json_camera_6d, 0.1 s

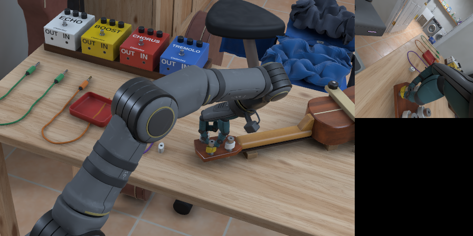R 78 52 1220, -4 78 63, -92 -28 29, 3, tips 14 28 105, 14 50 105, 6 38 53. Base. Camera 878, 5 -78 -63
{"arm": {"position": [0.078, 0.052, 1.220], "rotation": [-0.396, 0.567, -0.722, -0.917, -0.277, 0.286], "gripper": 0.003, "thumb": [0.014, 0.028, 0.105], "index": [0.014, 0.050, 0.105], "middle": [0.006, 0.038, 0.053]}, "base": [0.000, 0.000, 0.000]}

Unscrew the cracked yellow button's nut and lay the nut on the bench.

{"arm": {"position": [0.078, 0.051, 1.220], "rotation": [0.059, 0.632, -0.773, -0.997, -0.006, -0.081], "gripper": 0.000, "thumb": [0.014, 0.038, 0.101], "index": [0.015, 0.038, 0.101], "middle": [0.006, 0.038, 0.053]}, "base": [0.000, 0.000, 0.000]}
